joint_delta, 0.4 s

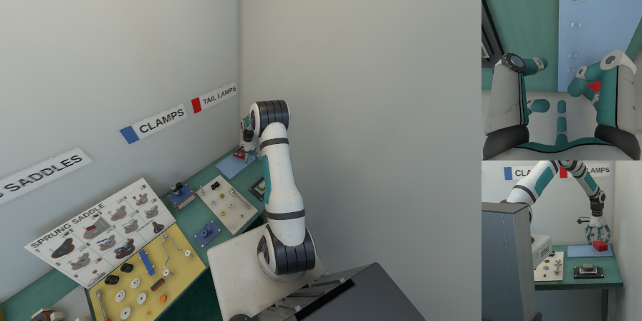R joints 15 50 85 0 45 16, 651 -158 950, 0 0 -100, 86 -51 0, 82, tips 0 -49 146, 26 -9 108, 29 39 147, -29 40 147, -26 -9 109. Torso joints 795. Base. Camera 15 156 1737, 60 -25 -76, -39 -92 0

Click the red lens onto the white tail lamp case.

R478619267503610680501t500500500i501500500m500500500r500500500l500501500 B500500500
